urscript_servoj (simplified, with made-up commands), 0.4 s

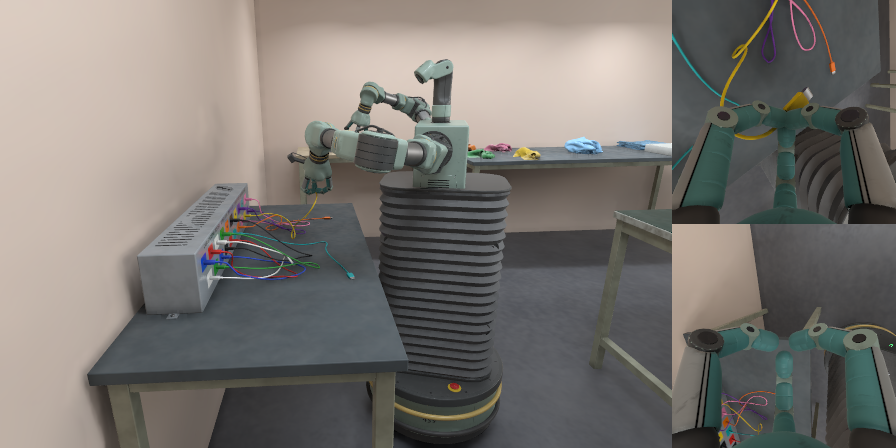R joints 143 72 -116 119 -124 116 24, 423 -411 268, 36 -13 -93, -87 31 -38, 13, tips 0 -14 132, 12 7 132, -13 8 133. L joints 117 74 -107 127 -92 69 -31, 416 240 174, 25 -50 -83, 38 -74 56, 0, tips 0 8 133, 6 -1 134, -6 -1 133. Torso joints 279. Base. Camera 11 1543 487, 24 -92 -30, -97 -24 -2
right: servoj([2.5011, 1.2574, -2.0267, 2.0803, -2.1583, 2.0313, 0.4217])
right: rq_move(232)
right: set_thumb([0.000, -0.014, 0.132])
right: set_index([0.012, 0.007, 0.132])
right: set_middle([-0.013, 0.008, 0.133])
left: servoj([2.0369, 1.2856, -1.8697, 2.2177, -1.5976, 1.2126, -0.5466])
left: rq_move(255)
left: set_thumb([0.000, 0.008, 0.133])
left: set_index([0.006, -0.001, 0.134])
left: set_middle([-0.006, -0.001, 0.133])
set_torso([0.279])
set_base([0.000, 0.000, 0.0000])

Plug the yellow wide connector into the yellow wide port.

right: set_thumb([0.000, -0.015, 0.132])
right: set_middle([-0.012, 0.008, 0.133])
left: servoj([2.0017, 1.2534, -1.8806, 2.2052, -1.8454, 1.1561, -0.1010])
left: rq_move(215)
left: set_thumb([0.000, -0.010, 0.117])
left: set_index([-0.021, 0.012, 0.106])
left: set_middle([0.021, 0.012, 0.105])
set_base([0.000, 0.000, 0.0001])
